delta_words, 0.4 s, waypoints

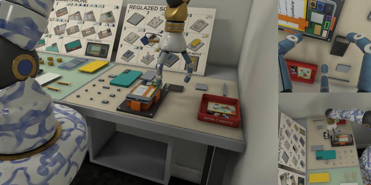R 108 261 692, -3 100 -4, 59 5 81, 103, tips 0 -59 147, 52 29 147, -52 30 147. Base. Camera 324, 1 42 91, 100 -3 0

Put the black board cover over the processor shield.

R right 17 down 18 away 21 ccw 14 close 14t500507500i493496500m507496500 B500500500
